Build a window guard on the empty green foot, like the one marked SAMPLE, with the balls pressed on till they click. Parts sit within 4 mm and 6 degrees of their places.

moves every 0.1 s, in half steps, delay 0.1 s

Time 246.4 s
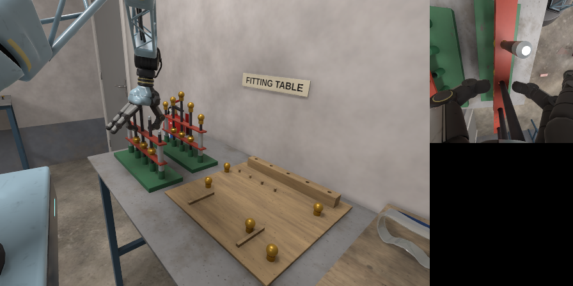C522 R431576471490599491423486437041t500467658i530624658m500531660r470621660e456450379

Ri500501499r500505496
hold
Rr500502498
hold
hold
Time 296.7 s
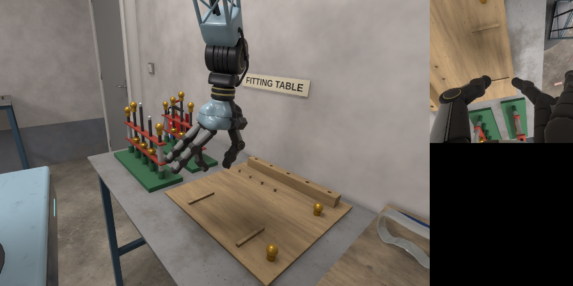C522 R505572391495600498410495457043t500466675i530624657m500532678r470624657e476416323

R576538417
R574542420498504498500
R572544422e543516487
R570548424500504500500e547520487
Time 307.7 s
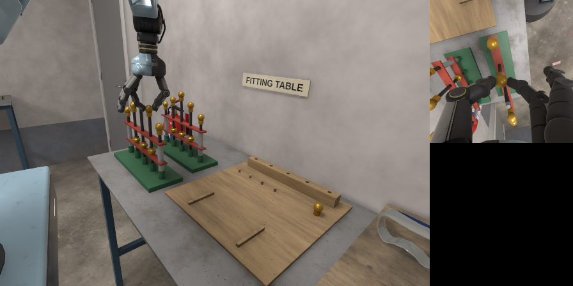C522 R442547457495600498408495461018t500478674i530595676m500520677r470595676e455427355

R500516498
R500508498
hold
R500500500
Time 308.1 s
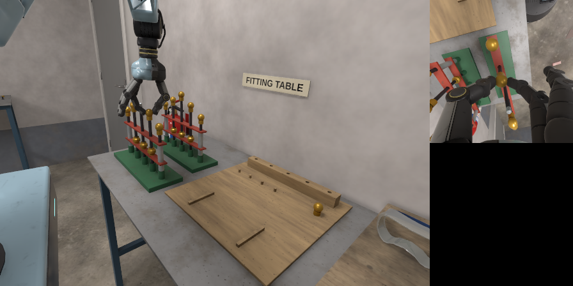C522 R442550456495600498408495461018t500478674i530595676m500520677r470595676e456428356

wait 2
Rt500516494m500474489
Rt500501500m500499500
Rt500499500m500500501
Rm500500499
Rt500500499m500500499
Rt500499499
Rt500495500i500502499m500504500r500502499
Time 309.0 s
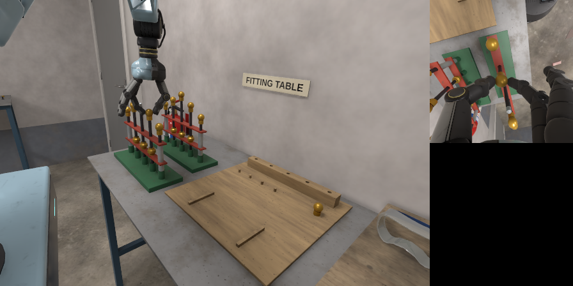C522 R442550457495600498408495461024t500476675i530595676m500523677r470595676e456428356

Rt500490501i500515492m500510501r500515492
Rt500490501i500517491r500517491
Rt500494501i500516490m500506500r500516490
Rt500498501i500515489m500502500r500515490
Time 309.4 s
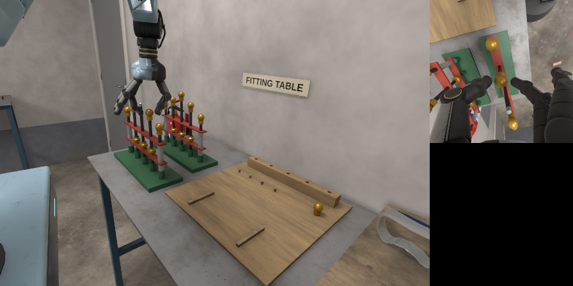C522 R442550457495600498408495461041t500467675i530609669m500531678r470609669e456428356

Ri500513490r500512491
Rr500508493
Ri500504496r500503497
Ri500502498r500505496
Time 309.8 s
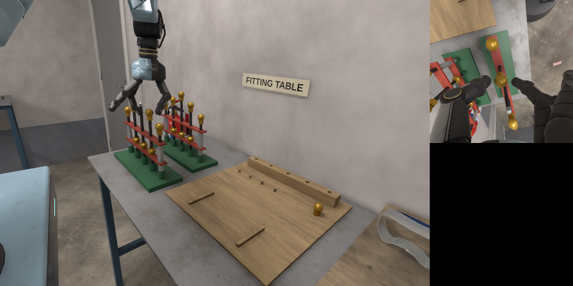C522 R442550457495600498408495461043t500466676i530623658m500532678r470620661e456428356

hold
hold
R508480495
R517462488
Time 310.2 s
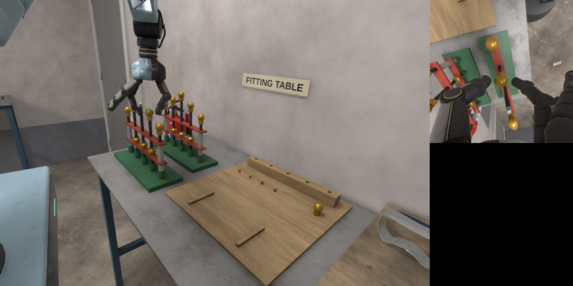C522 R442550456495600498408495461042t500466676i530625657m500532678r470625657e456428356

R543458469
R569472450
R588494438
R592512436
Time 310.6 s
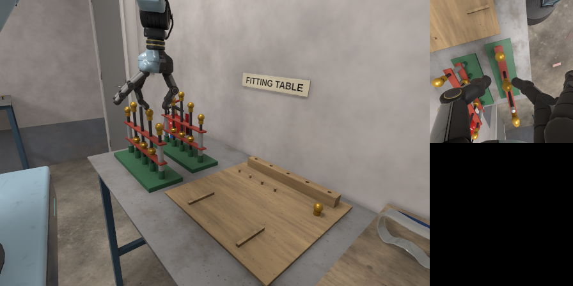C522 R452543450495600498408495461042t500466676i530625657m500532678r470625657e458423349

R590526436
R590532438
R590536436
R590538438e523494475
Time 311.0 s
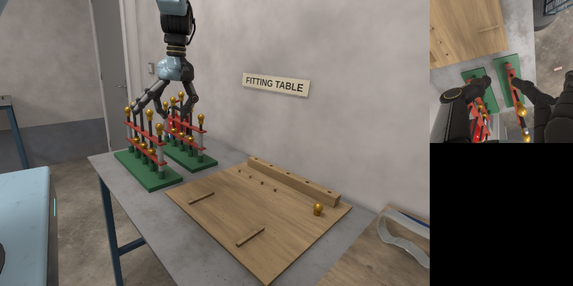C522 R473550435495600498408494461042t500466676i530625657m500532678r470625657e465420339

R590538440
R591540444
R593540446
R595540450
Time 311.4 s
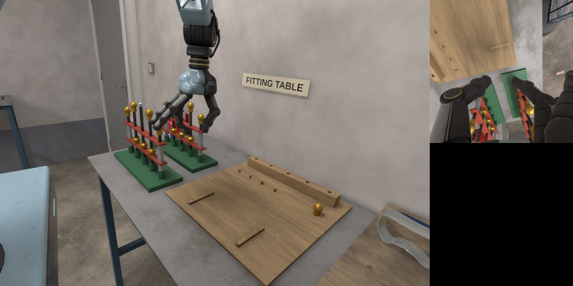C522 R491558423495600498408494461042t500466676i530625657m500532678r470625657e472420335

R595540452
R598542455
R598542459
R601540463
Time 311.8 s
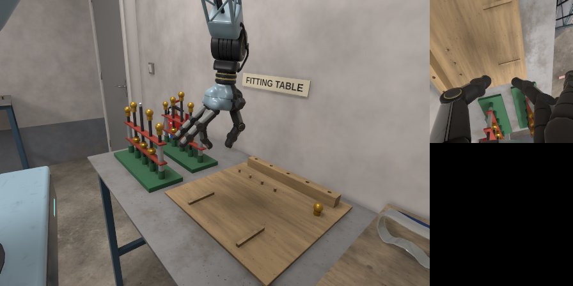C522 R508565415495600498408494461042t500466676i530625657m500532678r470625657e479422333

R601540465
R603540467
R601542471e553532502
R602540475e553536504
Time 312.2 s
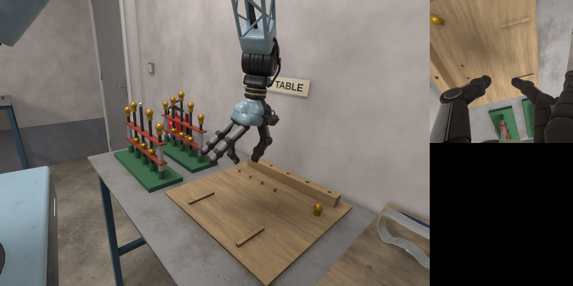C522 R529573408495600498408494461042t500466676i530625657m500532678r470625657e491428332

R604540479e555540502
R604540479e558546500
R607542480e558548500
R605542481e558550500
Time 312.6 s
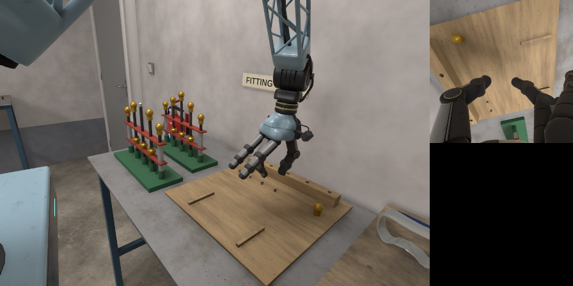C522 R550582404494600497408494461042t500466676i530625657m500532678r470625657e502436333

R605542483e558554500
R603542483e558558500
R599544485e554558500
R591544486e550558501
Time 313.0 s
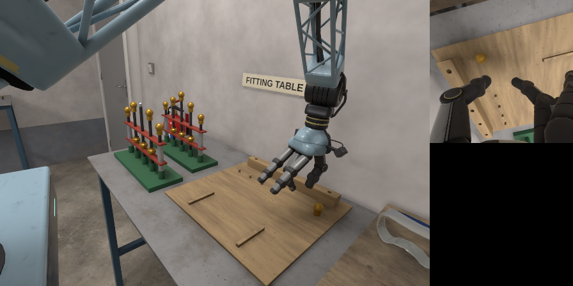C522 R574591400494600497408494461042t500466676i530625657m500532678r470625657e518451333

R569538489e538548500
R545530491e526534499
R522516496e510516501
hold
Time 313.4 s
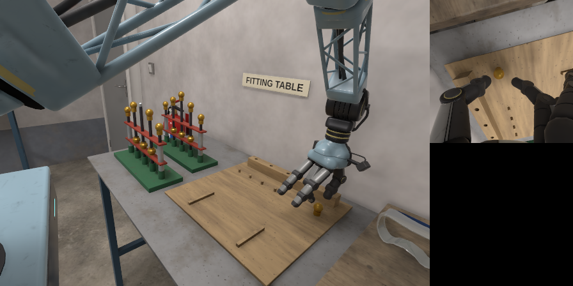C522 R584598398494600497408494461042t500466676i530625657m500532678r470625657e524459333

hold
hold
hold
R500516502
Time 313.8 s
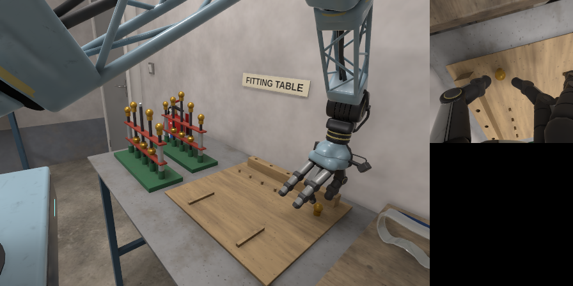C522 R584598398495600498408494461042t500466676i530625657m500532678r470625657e524459333

R498532502
R498540502
R500534500
R500518500502500500500
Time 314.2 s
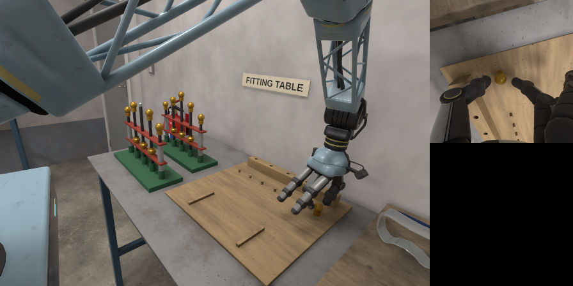C522 R584604398495600497408494461042t500466676i530625657m500532678r470625657e525462335

hold
hold
hold
hold
Rt500502500m500499500
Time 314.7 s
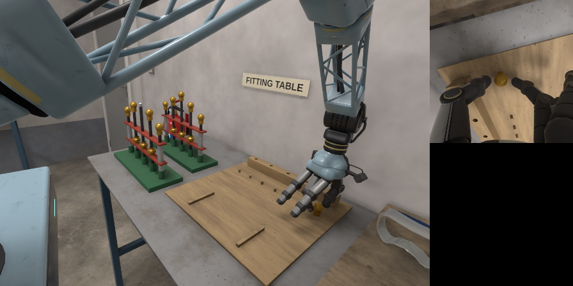C522 R584605398495600498408495461042t500466676i530625657m500532678r470625657e526463335

Rt500506500m500495500
hold
Rt500506500m500495500
Rt500506500m500495500
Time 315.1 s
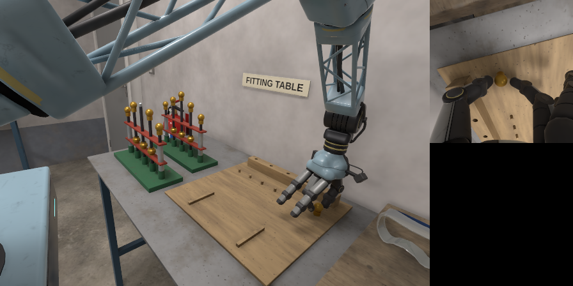C522 R584605398495600498408495461033t500471676i530625657m500528678r470625657e526463335

Rt500505500m500495500
Rt500505500m500495500
Rt500500499m500495500
Rt500501500m500499500
Rt500514495i500496503m500481493r500497503
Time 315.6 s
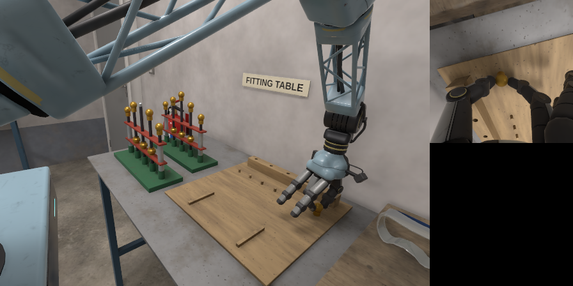C522 R584605398495600498408495461024t500475676i530625657m500522678r470625657e526463335

Rt500527489i500493506m500464482r500494505
Rt500535482i500492506m500453471r500493506
Rt500533483i500492506r500492506
Rt500533483i500492506m500452471r500492506
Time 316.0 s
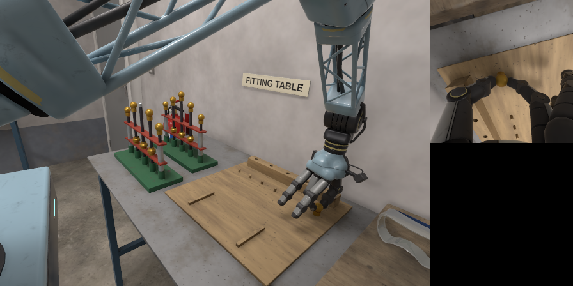C522 R584605398495600498408495461019t500478675i530617663m500520677r470619662e526463335

Ri500492505r500492506
Ri500492505r500492505
Ri500492505r500492505
Ri500492504r500492505
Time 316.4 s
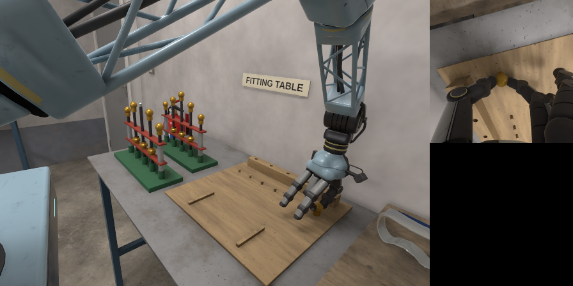C522 R584605398495600498408495461018t500479675i530609668m500520677r470610668e526463335

R492492503i500492504r500492505
R479478510i500493504
R458462521
R437448531i500495503
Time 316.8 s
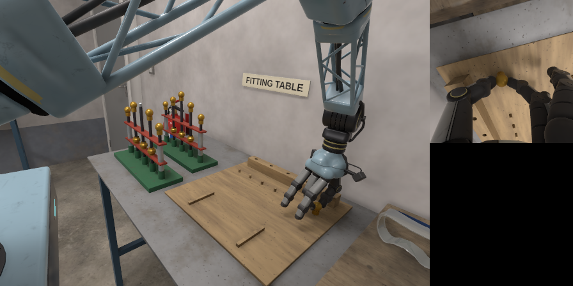C522 R583604399495600498408495461018t500479675i530599674m500520677r470601674e525462335

R420444539
R412442544
R408446546
R408446546e442452520
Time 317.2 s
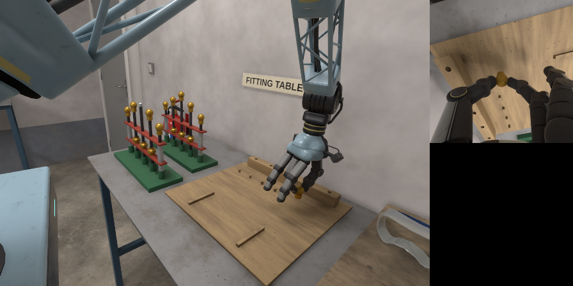C522 R568593406495600498408495461018t500479675i530595676m500520677r470600675e516451337

R408448544
R406448546
R406450546
R408450546
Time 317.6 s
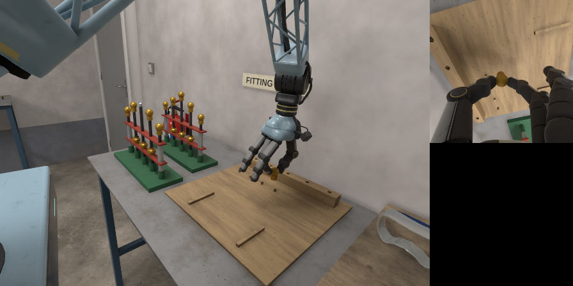C522 R549583416495600498408495461018t500479675i530595676m500520677r470599675e504442340

R408450544
R408450546
R408450546
R406450544
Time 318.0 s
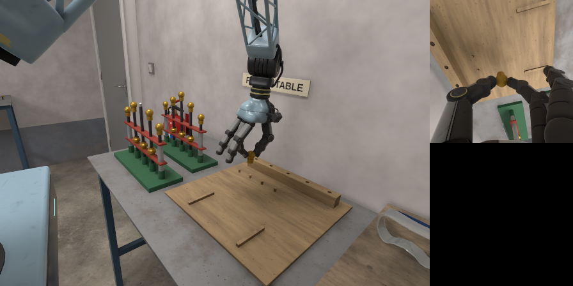C522 R531573425496600498408495461018t500479675i530595676m500520677r470599675e494435342

R406450544
R406448544e447478514
R408450546
R408450546
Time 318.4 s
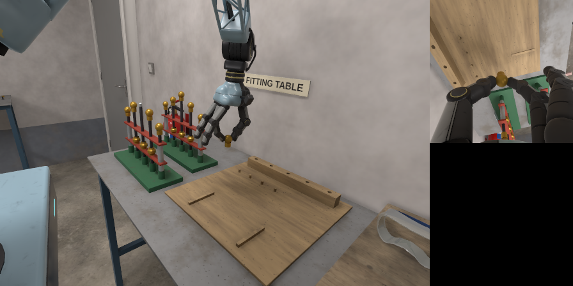C522 R509561436495600498408495461018t500479675i530595676m500520677r470599675e480429345

R408450544
R408448546
R406450546
R408452546
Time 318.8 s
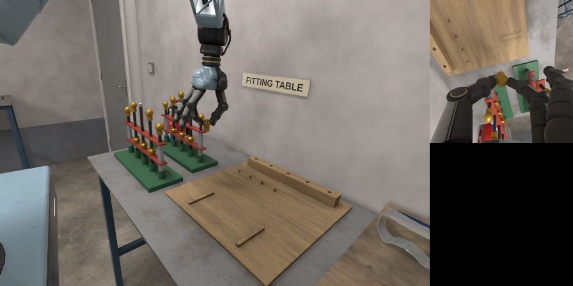C522 R493553444495600498408495461018t500479675i530595676m500520677r470599675e474427346

R408450546
R408448544
R406450544
R408452546
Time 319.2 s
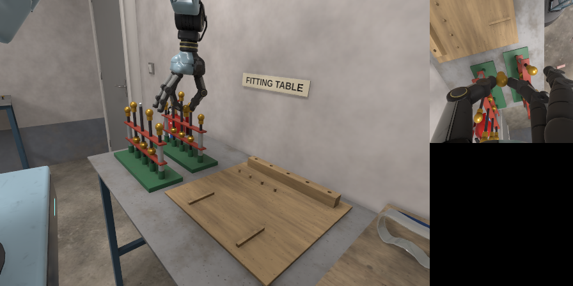C522 R472541454495600498408495461018t500479675i530595676m500520677r470599675e464426350

R406454546
R404456547e457508529
R402460547
R402464547
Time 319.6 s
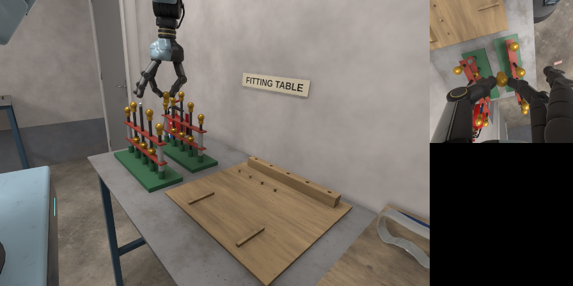C522 R453532464495600498408495461018t500479675i530595676m500520677r470599675e456428356

R406480546
R408498546
R425516536
R456530523
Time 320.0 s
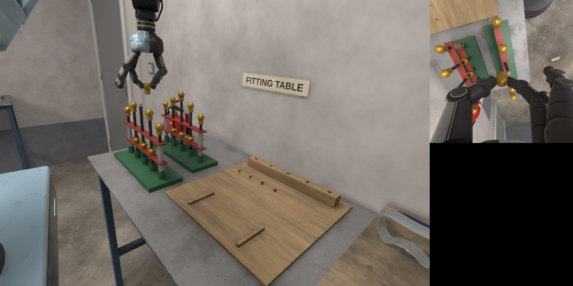C522 R436529472495600498408495461018t500479675i530595676m500520677r470599675e451431362

R485530508
R498516500
hold
hold
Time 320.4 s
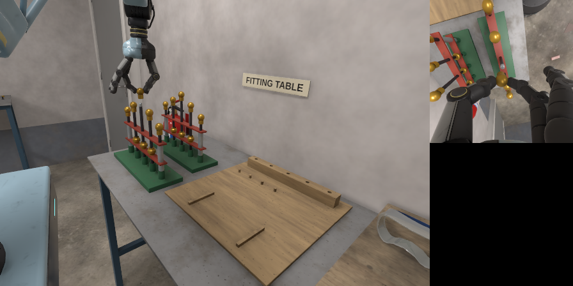C522 R430534475495600498408495461018t500479675i530595676m500520677r470599675e449434366

hold
hold
hold
R503502488
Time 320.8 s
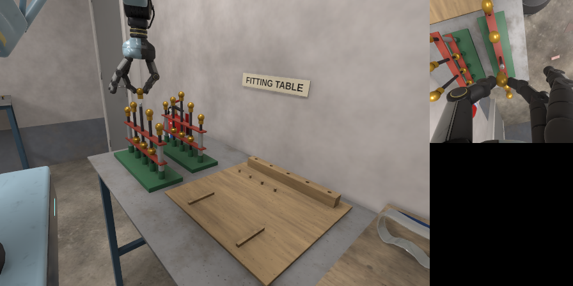C522 R430534475495600498408495461018t500479675i530595676m500520677r470599675e449434366

R506508477
R508510477
R504512485
R501514494
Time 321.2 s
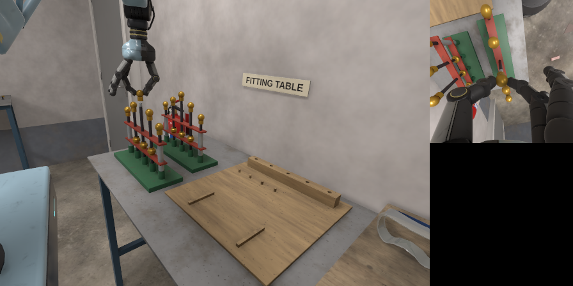C522 R431536471495600499408495461018t500479675i530595676m500520677r470599675e449432363

R500516498
R500514500
R500518500
R500520500
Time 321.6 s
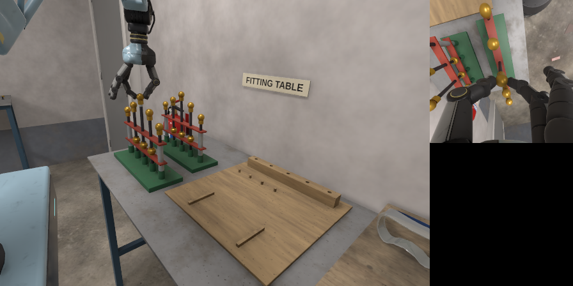C522 R431540471495600498408495461018t500479675i530595676m500520677r470599675e450433364

R500522498
R500522498
R500530498
R500532500
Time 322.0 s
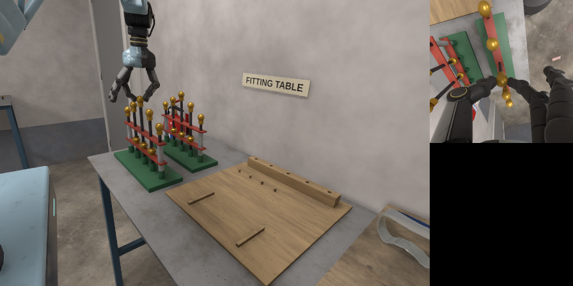C522 R431542471495600499408495461018t500479675i530595676m500521677r470599675e450433365

hold
hold
R502512500
R502494500
R502480500
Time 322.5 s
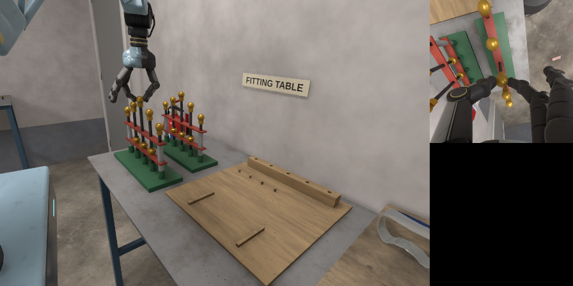C522 R431542471495600499408495461018t500479675i530595676m500521677r470599675e450433365

R500468498
R500470498
hold
R500496500
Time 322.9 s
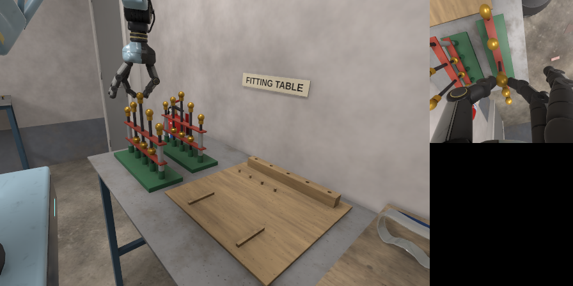C522 R431537471495600498408495461018t500479675i530595676m500520677r470599675e450432363

hold
hold
hold
hold
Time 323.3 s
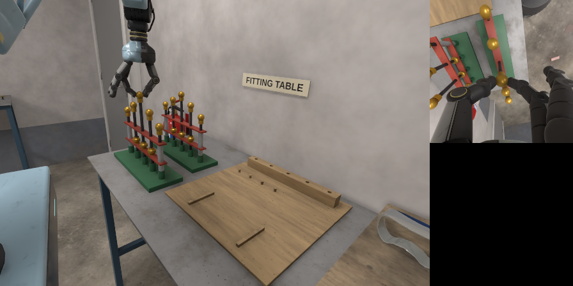C522 R431537471495600498408495461018t500479675i530595676m500520677r470599675e450432363

hold
R502506500
R502516500
R502520500
R500516498
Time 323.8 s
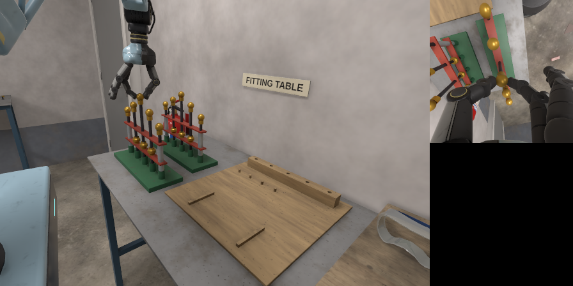C522 R431540471495600498408495461018t500479675i530595676m500520677r470599675e450433364

R500508498
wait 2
R500500500t500525489m500462481
Rt500509497m500486495
Rt500499500m500499500
Rm500501500
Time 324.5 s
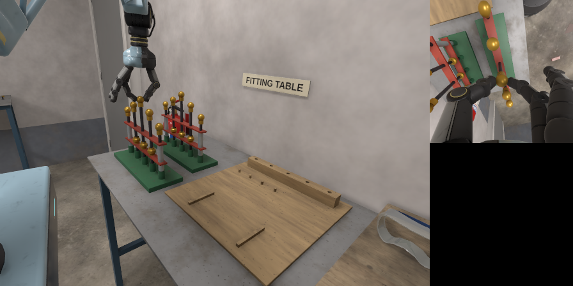C522 R431541471495600498408495461021t500477675i530595676m500522678r470599675e450433365

hold
Rt500500499
Rt500498500m500502500
Rt500492500i500510495m500506500r500508495
Rt500488500i500519490m500510500r500514491
Rt500491500i500523486m500507500r500515490
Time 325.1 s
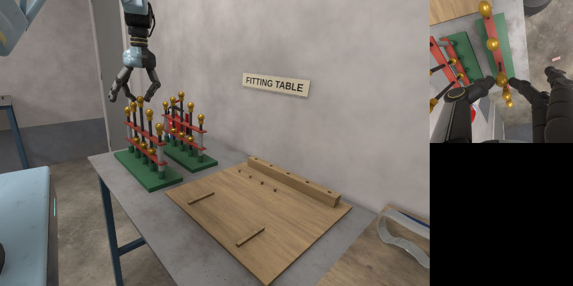C522 R431541471495600498408495461031t500472675i530600674m500527678r470604672e450433365

Rt500496500m500503500r500515489
Ri500509493r500512491
Ri500507494r500508493
Rr500504496
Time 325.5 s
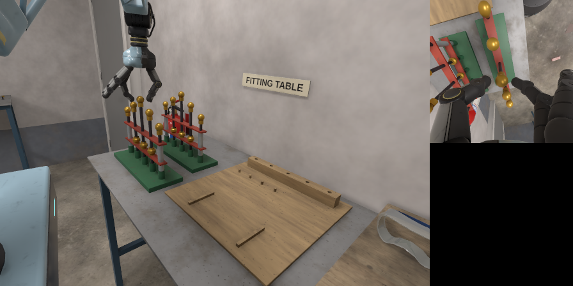C522 R431541471495600498408495461042t500466675i530621660m500532678r470623658e450433365

Ri500503497
Rr500503497
Ri500503497r500503497
Ri500504496r500503497
R500488498t500496500m500504500r500503497
R500468498t500492500m500508500r500507494
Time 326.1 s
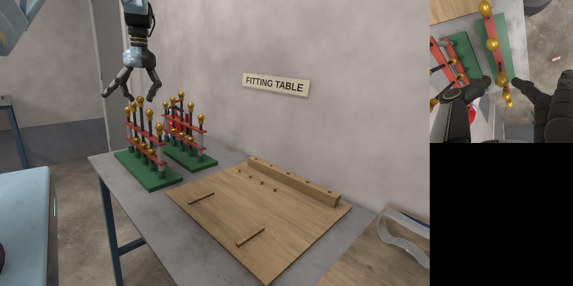C522 R431541471495600498408495461042t500466675i530621660m500532678r470618663e450433365

R493442493t500489500i500503497m500511500
R480422482t500489500m500510500r500508493e481472470
R462418468r500503497
R445430454i500503497
